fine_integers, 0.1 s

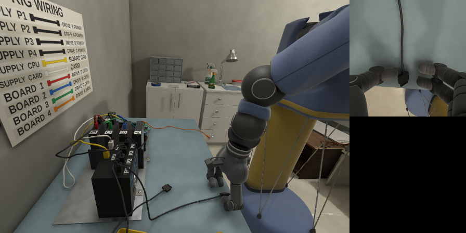R 440 -702 810, -9 -4 -100, -99 -13 9, 36, tips 0 -31 159, 15 29 160, -15 28 160. Base. Camera 787 -902 1231, -91 9 -41, 7 100 7
43974,-70187,81019,22901,-20138,-552,3644,0,-3053,15869,1517,2864,16007,-1517,2819,16014,0,0,0

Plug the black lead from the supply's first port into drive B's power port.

44462,-70129,81036,23200,-20444,325,3692,0,-3086,15925,1517,2898,16022,-1517,2922,15992,-2,-1,-5
